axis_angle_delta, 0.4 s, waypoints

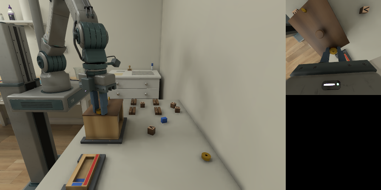R 421 -363 120, 0 1 -100, 89 -46 0, 25. Base. Camera 564 -781 316, -1 95 -32, 100 1 1

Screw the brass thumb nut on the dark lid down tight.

position: 0.0 0.0 -0.1; rotation: 0.00 0.02 -1.00 51.7; gripper: 0.0
base: 0.0 0.0 0.0
